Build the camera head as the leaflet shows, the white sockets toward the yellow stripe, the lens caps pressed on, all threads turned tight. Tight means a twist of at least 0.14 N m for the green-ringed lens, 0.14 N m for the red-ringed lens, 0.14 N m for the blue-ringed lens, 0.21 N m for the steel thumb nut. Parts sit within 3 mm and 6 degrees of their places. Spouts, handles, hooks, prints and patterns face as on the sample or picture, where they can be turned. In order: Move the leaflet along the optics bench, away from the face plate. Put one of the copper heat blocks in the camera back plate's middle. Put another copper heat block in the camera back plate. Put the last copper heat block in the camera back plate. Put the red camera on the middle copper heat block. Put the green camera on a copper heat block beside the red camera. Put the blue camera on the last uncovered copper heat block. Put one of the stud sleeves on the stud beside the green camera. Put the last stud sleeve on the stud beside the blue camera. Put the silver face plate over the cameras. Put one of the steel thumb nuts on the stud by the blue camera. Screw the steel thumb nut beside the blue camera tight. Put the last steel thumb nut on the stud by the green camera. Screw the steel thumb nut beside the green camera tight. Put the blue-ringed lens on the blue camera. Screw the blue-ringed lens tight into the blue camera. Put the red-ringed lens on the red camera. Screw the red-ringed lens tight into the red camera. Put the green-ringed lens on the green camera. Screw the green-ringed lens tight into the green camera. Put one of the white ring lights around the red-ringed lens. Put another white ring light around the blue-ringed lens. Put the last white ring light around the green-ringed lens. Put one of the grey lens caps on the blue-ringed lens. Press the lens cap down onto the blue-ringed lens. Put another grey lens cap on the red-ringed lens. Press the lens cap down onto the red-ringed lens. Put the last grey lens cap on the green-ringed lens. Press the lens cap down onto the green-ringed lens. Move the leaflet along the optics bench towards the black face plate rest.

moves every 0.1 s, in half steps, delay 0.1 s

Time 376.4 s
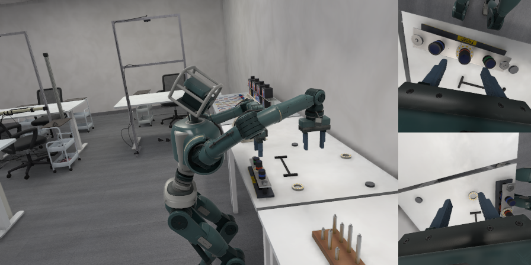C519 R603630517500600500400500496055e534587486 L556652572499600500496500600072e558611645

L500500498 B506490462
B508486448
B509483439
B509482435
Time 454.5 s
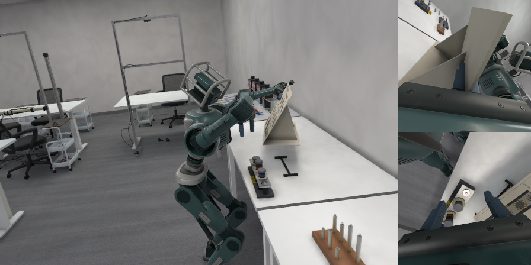C519 R549642613500600500572500570080e535586538 L614612675466513407417450523003e564624749

B504489493
B503492496
B502496498
hold
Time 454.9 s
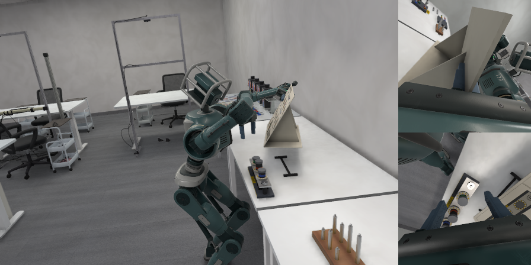C519 R549642608500600500573500568080e533586534 L615612668464513407417450525003e565624744

hold
L522500486496494501500
L548498470498488500500
L564498461498484500500
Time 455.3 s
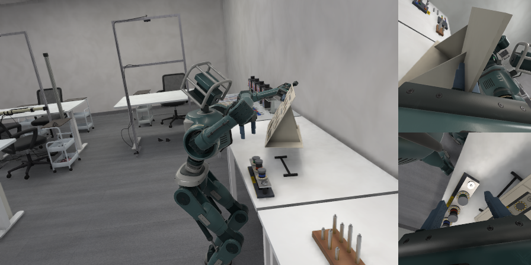C519 R549642608500600500573500568080e533586533 L617612667466512407417450524003e567624743

L572498457496482501500
L574498455496482503500
L576500455498482502500
L576498455498482500500e533488454
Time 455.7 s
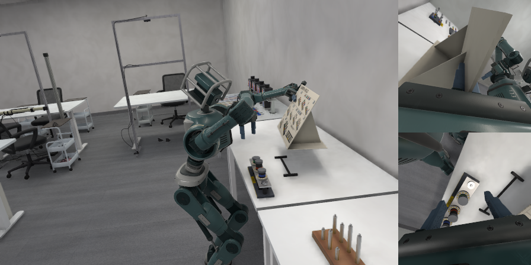C519 R549642608500600500573500568080e533586533 L634612656480513403414450511003e577622732

L572500457496482501500
L564510461498484500500
L554526469500486500500
L530542483
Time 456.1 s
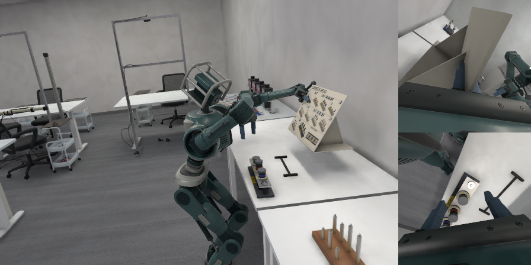C519 R549642608500600500573500568080e533586533 L648613648492513401414450500003e582621724

L510554496498498500500
L500560500
L498560500500500500500
L498560500
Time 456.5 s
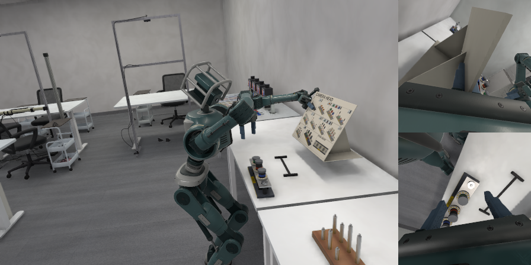C519 R549642608500600500573500568080e533586533 L652627646496514401413450497003e583627723

L498560502500500500500
L498560500
L498556500500500500500e502514502
L498542500e504508499
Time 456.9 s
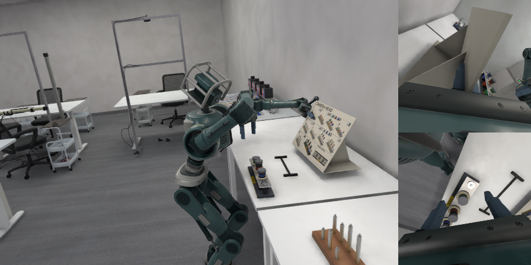C519 R549642608500600500573500568080e533586533 L652639646496516401413450496003e583631724

L500528500e502510498
L500518500e504508497
L500508500e502508498
L498504500498500500500e502508500
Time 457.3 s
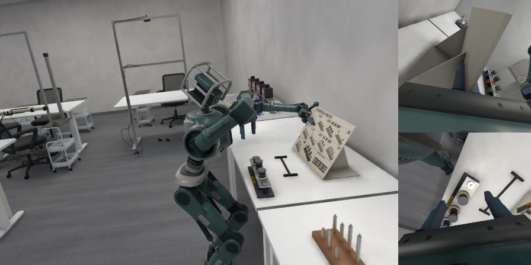C519 R549642608500600500573500568080e533587533 L652647646496517401413450495003e583632724

Le498504502
hold
L500500500
L500500500502500502532
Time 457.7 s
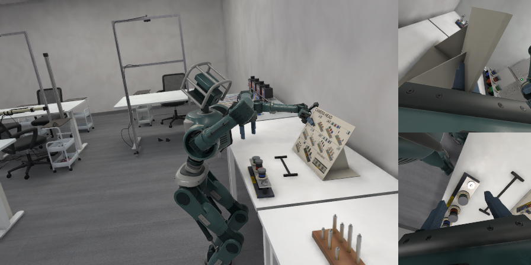C519 R549642608500600500573500568080e533587533 L652647646496517401413450495003e583633724

hold
hold
hold
hold
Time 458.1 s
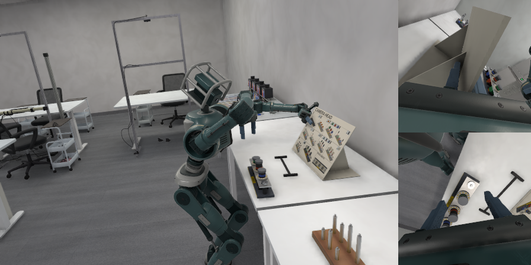C519 R549642608500600500573500568080e533587533 L652647646496518402414450495029e583633724

hold
L501500504
L502496524
L502492548
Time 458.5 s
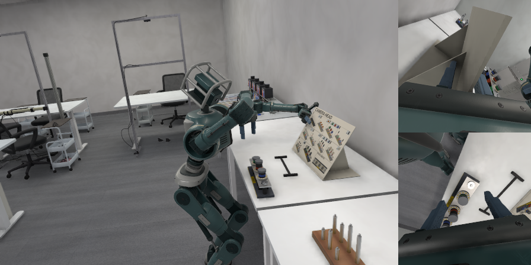C519 R549642608500600500573500568080e533587533 L652647646496518402414450495035e583633724

L501488567
L498484575
L482476574
L463468567500502500540
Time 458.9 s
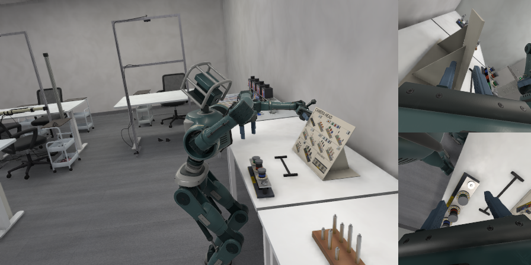C519 R549642608500600500573500568080e533587533 L652644662496518402414450495035e579632730

L442458550500502500540
L428454532500500500540
L428458520500500500534
L438464517
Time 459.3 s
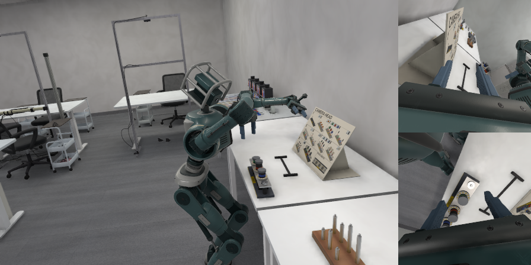C519 R549642608500600500573500568080e533587533 L640636671496518402414450495055e569630741

L457474511
L473484509
L485490505
L490494502
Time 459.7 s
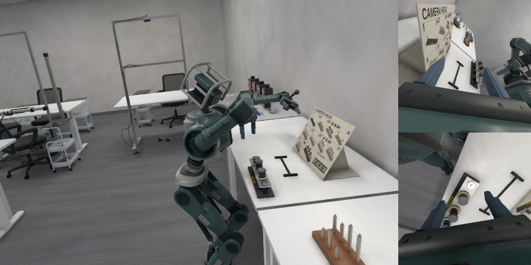C519 R549642608500600500573500568080e533587533 L630630674496518402414450495080e560629748

hold
hold
hold
hold
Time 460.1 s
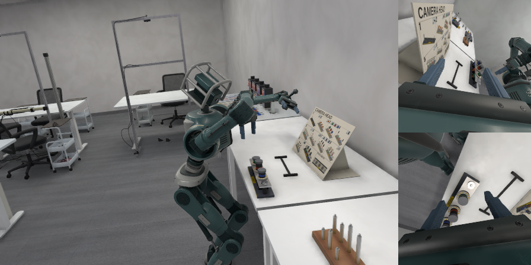C519 R549642608500600500573500568080e533587533 L629629674496518402414450495080e559629749

hold
hold
hold
hold
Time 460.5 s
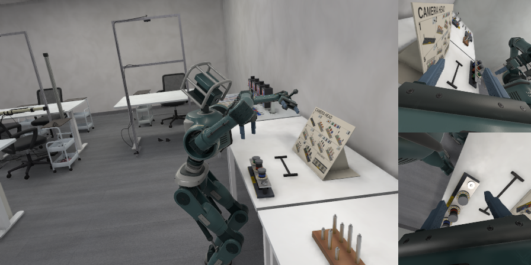C519 R549642608500600500573500568080e533587533 L629629674495518402414450495080e559629749

hold
hold
hold
hold
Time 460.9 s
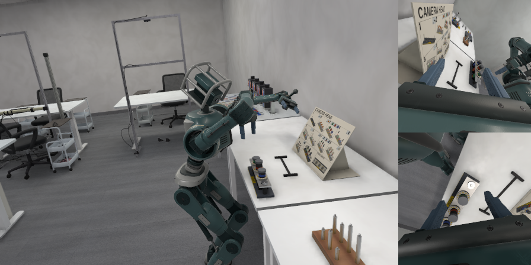C519 R549642608500600500573500568080e533587533 L629629674495518402414450495080e559629749

done
